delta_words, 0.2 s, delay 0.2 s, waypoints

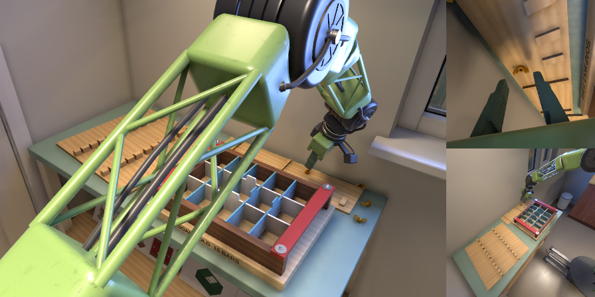R 275 573 811, -12 93 35, -71 16 -68, 42. Base. Camera 632, 1 55 84, 100 -3 0

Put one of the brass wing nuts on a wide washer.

R down 3 away 2 tipaway 0 B500500500
